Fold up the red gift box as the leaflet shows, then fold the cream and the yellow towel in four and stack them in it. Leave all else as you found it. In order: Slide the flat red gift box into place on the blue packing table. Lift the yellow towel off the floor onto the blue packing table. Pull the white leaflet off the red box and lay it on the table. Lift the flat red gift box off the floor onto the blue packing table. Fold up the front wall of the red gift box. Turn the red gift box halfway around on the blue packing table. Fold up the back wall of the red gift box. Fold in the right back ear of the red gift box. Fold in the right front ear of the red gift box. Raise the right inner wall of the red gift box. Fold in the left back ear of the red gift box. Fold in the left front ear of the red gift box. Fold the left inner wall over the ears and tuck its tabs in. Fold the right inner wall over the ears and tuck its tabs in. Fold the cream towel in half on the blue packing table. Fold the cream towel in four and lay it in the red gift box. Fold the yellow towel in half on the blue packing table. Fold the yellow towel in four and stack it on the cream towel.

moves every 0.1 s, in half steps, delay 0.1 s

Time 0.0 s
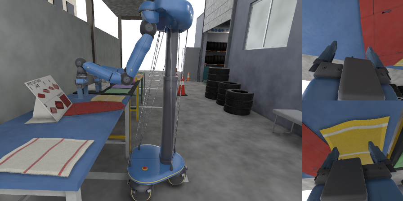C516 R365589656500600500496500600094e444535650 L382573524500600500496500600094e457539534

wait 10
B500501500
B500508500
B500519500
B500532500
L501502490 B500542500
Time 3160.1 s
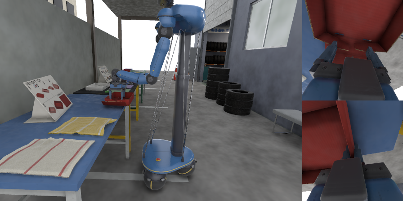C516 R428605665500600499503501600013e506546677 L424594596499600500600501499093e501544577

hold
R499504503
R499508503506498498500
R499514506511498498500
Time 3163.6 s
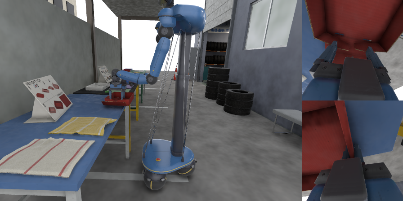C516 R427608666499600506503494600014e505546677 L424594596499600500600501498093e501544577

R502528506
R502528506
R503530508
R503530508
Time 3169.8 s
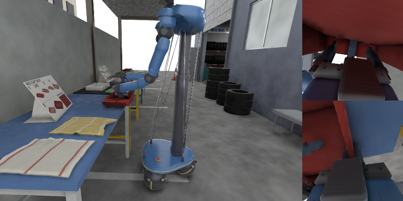C516 R427609666500600505503495600014e505546677 L428603654502550587400501502094e496542581

L497514528
L496506517
hold
hold
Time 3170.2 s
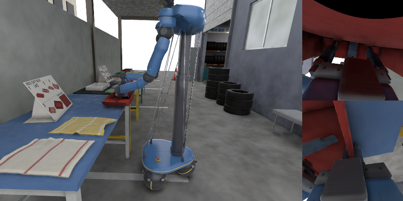C516 R427609666500600505503495600014e505546677 L428604658502549587400500502094e494541582

L496504500
hold
L494506506
L493506511
L491506513
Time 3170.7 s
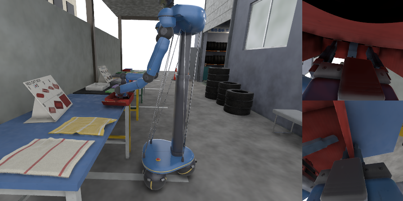C516 R427609666500600505503495600014e505546677 L428605659502549587400500503094e493541583

L491508513
L493506511502500499500
L495506510
L495506510500500500500
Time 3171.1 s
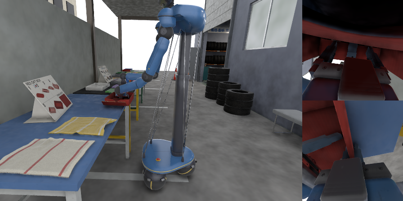C516 R427609666500600505503495600014e505546677 L427605661503548588400501503094e491540584

L495504510
L496504509
L495504508
L495502508
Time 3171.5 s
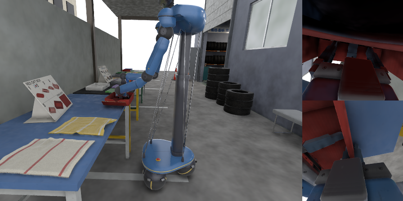C516 R427609666500600505503495600014e505546677 L427606662503548588400500503094e491540585

L494502509
L494502509
hold
R495504503500500500500 L495504503
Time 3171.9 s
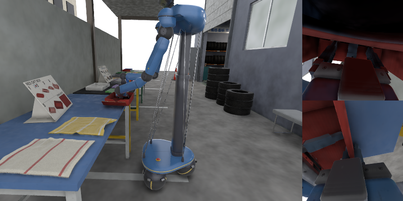C516 R427609666500600505503495600014e505546677 L427606662503548587400500504094e490539585

hold
hold
L502502499
hold
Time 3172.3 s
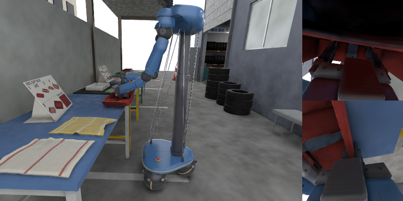C516 R426609666500600503503497600013e505546677 L426606663503548588400500503094e491540585

hold
L500504500
L499510503
L501514502
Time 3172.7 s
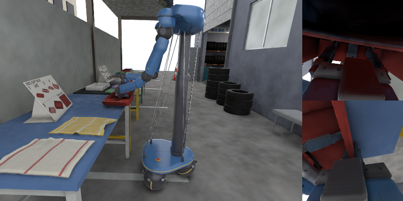C516 R427609666500600503503498600013e505546677 L427606663502548588400500503094e490539585

L503516501
hold
L503518501
hold
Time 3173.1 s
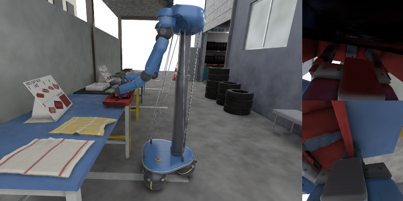C516 R427609666500600502503498600013e505546677 L426606663502547588400500503094e489539586

hold
hold
L506520501
hold
L506518501
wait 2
R500502500504500500513
R500500500
hold
R501498502
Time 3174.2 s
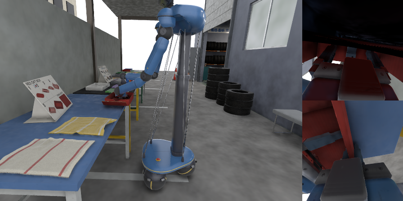C516 R427609666500600502503498600013e505546677 L426606663503547588400500503094e489539586

R500484500504500500500
R497466499499498498500
R497454499493498500500
R497448499488500500500
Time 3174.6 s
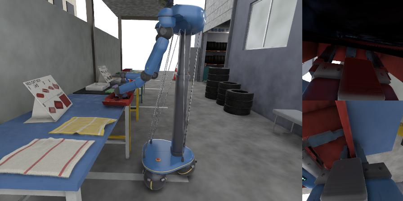C516 R427604665500600502502498600026e506546677 L426606663503547588400500503094e489539586

R497448499488500500500 L506520501
R497450499490500499500
R498462501496500498500
R497474507502500499500
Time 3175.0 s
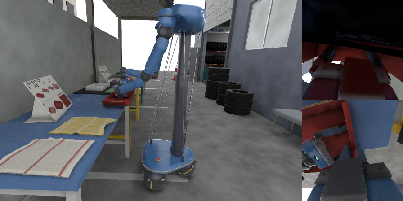C516 R427592665500600494503506600026e505546678 L426606663503546589400500503094e489539586

R496488512507500500500
R496498517509500499500
R498504515509500499500
R500506514509500499500
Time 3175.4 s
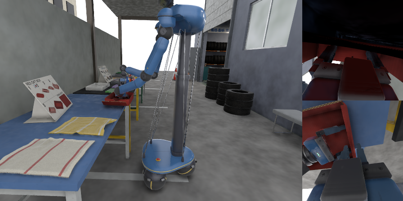C516 R427590668500600499503501600026e504545678 L426606663503546589400500503094e489539586

R498506508
hold
hold
hold
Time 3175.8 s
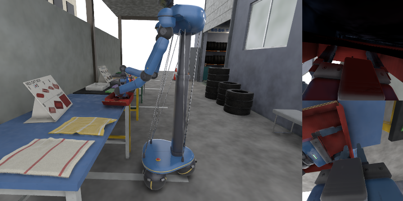C516 R427590669500600502502498600026e504545678 L426606663503546589400500503094e489539586

hold
hold
R497504502
R495504503
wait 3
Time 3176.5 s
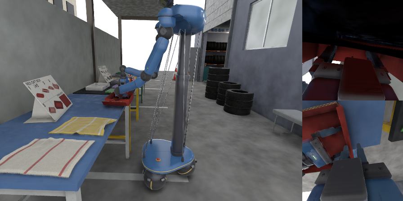C516 R427591669500600502502498600026e504545678 L426606663503546589400500503094e489539586

R498506501
R499514503496500500500
R498520504
R498518504
R497518502 L504520502
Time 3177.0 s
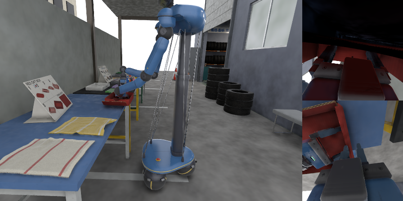C516 R427593669500600500502500600026e505545678 L426606663503546589400500503094e489539586

R497522502
R498524504
R498524504
R498526504
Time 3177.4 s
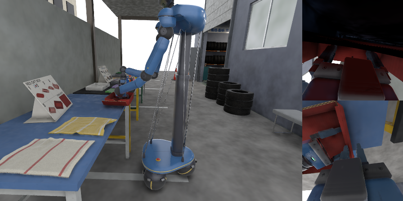C516 R427593669500600499502501600026e505545678 L427606663502546588400500503094e489539586

R498526504
R498526504
hold
R498528504
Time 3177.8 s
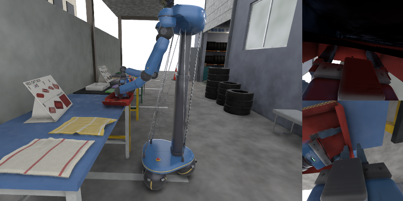C516 R427593669500600499502501600026e504545678 L427606663502547588400500503094e489539586

hold
R499530506
hold
hold
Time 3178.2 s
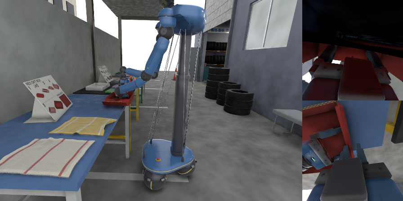C516 R427593669500600499502501600026e505545678 L427606663502547588400500503094e489539586

hold
L499522503
hold
L501522502
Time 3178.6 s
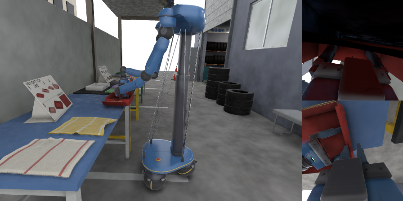C516 R427593669499600499502501600026e505545678 L427606663502546589400500503094e488539586

hold
hold
R498514504 L496514498492500498500
R498500504 L493506493490500499500
R498486504 L493494485
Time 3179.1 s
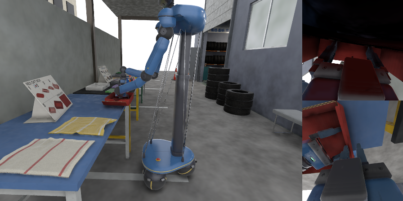C516 R427593669500600499502501600026e505546678 L426606662503549587400500503094e490540585

R497474502 L499486479
R502478499 L502484485
hold
hold
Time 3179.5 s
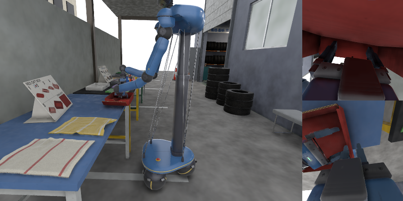C516 R426589669500600500503500600026e504546678 L426604659503550587400500503094e492541583

hold
R498502501
hold
L500502500
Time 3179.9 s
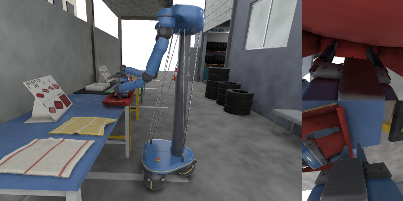C516 R426590670500600500502500600026e504545678 L425604659503550586400500503094e492541583

L500502500
hold
hold
hold
R500500500500500500540 L500490493497500499468
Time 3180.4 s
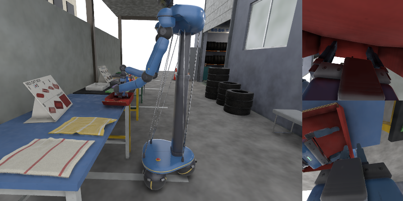C516 R426589669500600500502500600026e504545678 L425604659503550586400500503094e492540584

R500500500500500500540 L501478487496500500500
R502500499500500500540 L503464479496500500500
R502500499500500500540 L505454473494500502500
R500500500500500500540 L503446467493504507500
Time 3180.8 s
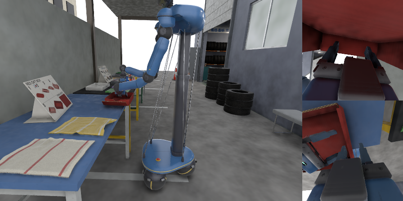C516 R426590669500600500503500600047e504545678 L426599657503552585400500503076e495542582

R500500500500500500532 L501444464491510513500
L500454469494514520500
L499468477497518525500
L500478481501520528500
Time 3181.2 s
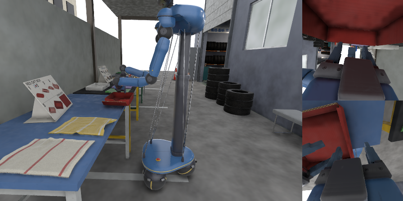C516 R426589669500600500503500600078e504545678 L426588649502557582401491509062e501544579

R500500500500502500500 L501482483501520528500
R501500497499506498500 L502484485501520528500
R501500497497510499500 L500486486501520528500
R501498494496516498500 L499488487501520528500
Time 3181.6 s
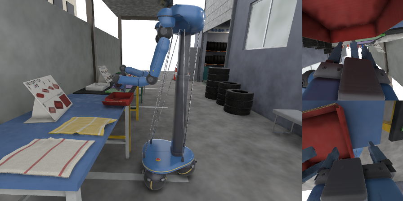C516 R426589669501600500506500600093e504545678 L426583645502558582409467525062e502544577

R500498493495522496500 L499486487501520528500
R499498491495528496500 L500486486501520528500
R502498489494532494500 L500488486501520528500
R502498489494532494500 L501486487499520529500
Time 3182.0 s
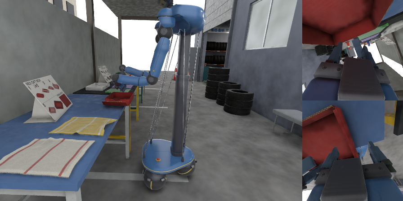C516 R426589667503600496524504597093e503545678 L426580642502557582423449538062e503544576

R502496489494534494500 L500486488499520529500
R501496487494534494500 L500486486501520528500
R500498488494534494500 L500486486501520528500
R500498488494534494500 L500488486501520528500
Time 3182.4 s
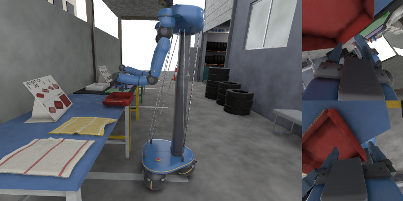C516 R427589665506599490548506587093e501545678 L426577639502558582443434548062e503545576

R500496488494534494500 L500488486501520528500
R500496488494532494500 L500486486501520528500
R501498487494532494500 L500486486501520528500
R501498487494534494500 L499486484501520528500
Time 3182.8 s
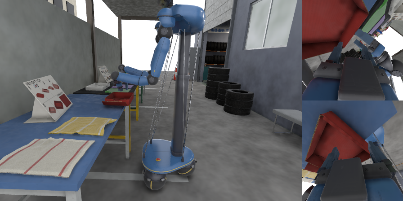C516 R427588662507598484569507572093e501545678 L426574635502558582467423555062e503545575

R500498488492534495500 L499486479501520528500
R500496488492534495500 L500486469502518529500
R501496487493534493500 L499484461501516528500
R500498488493534493500 L499486442503508519500
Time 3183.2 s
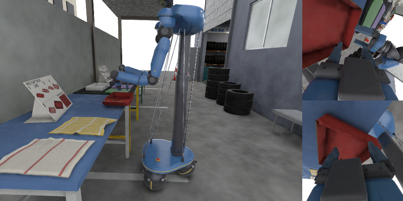C516 R427588660506597478584507553093e502545678 L425571631502557582490418557062e504545574

R499498487494534494500 L500488425504498510500
R499498484494532494500 L499490416505492504500
R499498484492532495500 L499492416506490501500
R499500484491534494500 L499492416506488498500
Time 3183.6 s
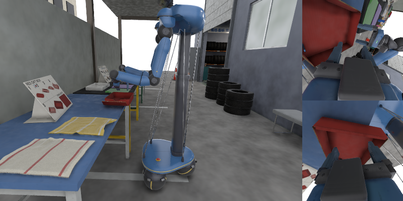C516 R426587657504596472595504530093e502545678 L425569615496555584498416555062e507545571

R500500481490534495500 L499492416504488500500
R499506472487530494500 L497492417504490500500
R497512462484526494500 L497494417506490498500
R497524443479516497500 L498500414507492500500
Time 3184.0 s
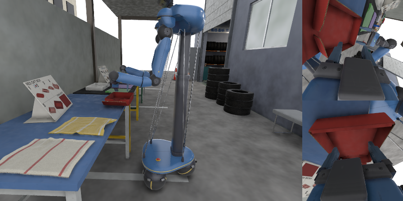C516 R426588651500592462600501502093e505546678 L425567594489551585493414550062e507545566

R499536427472506501500 L498504414508492502500
R499542420471500502500 L497506417510492501500
R498542423471500502500 L497510421511496502500
R499540434475500502500 L498534437510504501500
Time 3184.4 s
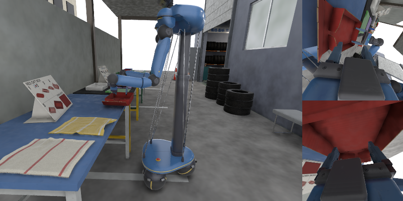C516 R426596635499583445600500497093e506546678 L424568575483544588491410543062e504544560

R499538451479500501500 L499558458507510500500
R497530466487498501500 L499574479507516500500
R499522479491500501500 L499580491506520501500
R499512491 L501572497504520500500
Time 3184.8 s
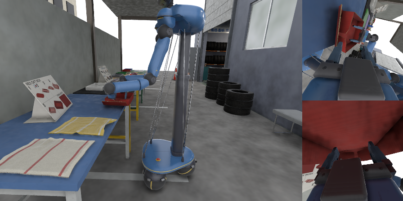C516 R425603625498575434600500497093e504545677 L424581567491537592496407537062e493540553

R501504497 L502560499503516501500
L502544499503512501500
L503532501500508500500
L501516502
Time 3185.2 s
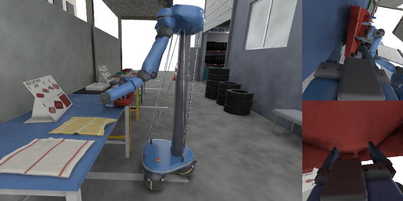C516 R425605624498574433600500497093e504545677 L424592567501534594500406534062e484534548

hold
L500500500
hold
hold
